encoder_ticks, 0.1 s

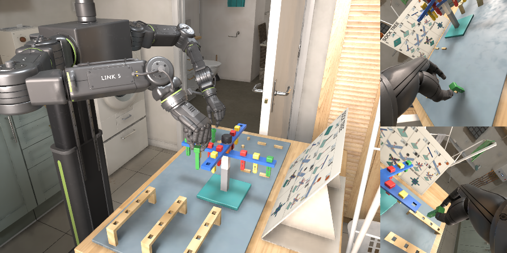R joints 90 55 -90 105 60 -67 55, 578 -225 1115, 0 0 -100, 100 2 0, 5, tips 13 27 104, 13 51 105, 6 38 53, -8 35 48, -18 35 43. L joints 68 79 -102 122 46 -30 32, 417 270 942, 1 0 -100, -85 52 -1, 18, tips 12 -18 104, 13 -60 105, 6 -37 62, -8 -34 55, -18 -33 50. Torso joints 832. Base. Camera 860 -811 1476, -41 80 -43, 89 45 -2
3071,2674,1026,3246,2732,1286,2679,5,13,27,104,13,51,105,6,38,53,-8,35,48,-18,35,43,2821,2951,888,3436,2572,1708,2410,18,12,-18,104,13,-60,105,6,-37,62,-8,-34,55,-18,-33,50,832,0,0,2048

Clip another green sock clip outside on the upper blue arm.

3093,2585,997,3231,2683,1185,2875,0,14,37,101,15,40,102,6,38,53,-8,35,48,-18,34,43,2814,2947,886,3430,2562,1714,2417,18,12,-18,104,12,-60,105,6,-37,62,-8,-34,55,-18,-33,50,837,0,0,2048
